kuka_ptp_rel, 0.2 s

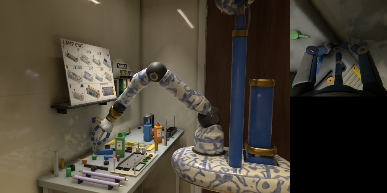R joints -31 45 -42 99 83 33 3, 677 43 63, 54 15 -83, 38 -92 8, 25, tips 0 -20 146, 17 10 147, -18 11 147. Torso joints 527. Base. Camera -36 1140 430, 35 -93 -8, -94 -35 0

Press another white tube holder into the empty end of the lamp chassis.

PTP_REL {A1 6.52, A2 1.59, A3 3.02, A4 -3.18, A5 0.44, A6 8.65, A7 -1.79}
